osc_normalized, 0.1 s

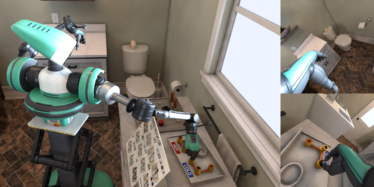R 10 -782 878, 0 0 -100, -96 -27 0, 1, tips 16 35 124, 17 57 125, 7 45 63, -10 43 56, -22 41 51. L 489 83 1238, 0 0 -100, -100 0 0, 96, tips 15 12 123, 21 -106 124, 4 -106 125, -13 -107 122, -28 -104 102. Base. Camera -918 -646 1884, 81 16 -56, 22 -97 4

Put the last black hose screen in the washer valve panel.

[0.000, 0.000, -0.015, 0.000, 0.000, 0.000, 1.00, 0.001, -0.006, 0.002, -0.002, 0.006, 0.002, 0.000, 0.000, 0.000, 0.000, 0.000, 0.000, 0.000, 0.000, 0.000, 0.000, 0.000, 0.000, 0.000, 0.000, 0.000, -1.00, 0.000, 0.000, 0.000, 0.000, 0.000, 0.000, 0.000, 0.000, 0.000, 0.000, 0.000, 0.000, 0.000, 0.000, 0.000, 0.000, 0.000, 0.000]
